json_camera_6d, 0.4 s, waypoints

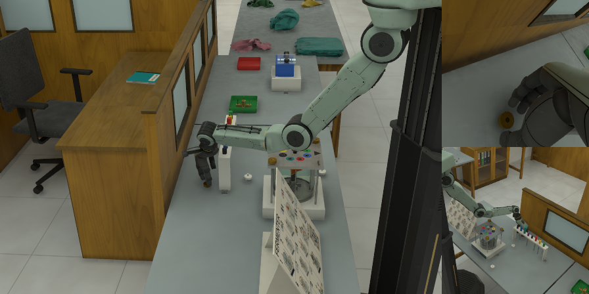R -55 123 2061, 17 91 38, -26 -33 91, 42, tips 19 26 149, 30 87 150, 8 86 150, -13 48 80. Base. Camera 1151, -3 -87 -49
{"arm": {"position": [-0.055, 0.123, 2.061], "rotation": [-0.951, 0.253, -0.179, -0.259, -0.334, 0.906], "gripper": 0.042, "thumb": [0.019, 0.026, 0.149], "index": [0.030, 0.087, 0.150], "middle": [0.008, 0.086, 0.150], "ring": [-0.013, 0.048, 0.080]}, "base": [0.000, 0.000, 0.000]}

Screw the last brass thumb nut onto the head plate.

{"arm": {"position": [-0.054, 0.140, 2.070], "rotation": [-0.951, 0.251, -0.180, -0.260, -0.337, 0.905], "gripper": 0.034, "thumb": [0.019, 0.031, 0.148], "index": [0.030, 0.085, 0.150], "middle": [0.008, 0.083, 0.150], "ring": [-0.013, 0.048, 0.079]}, "base": [0.000, 0.000, 0.000]}
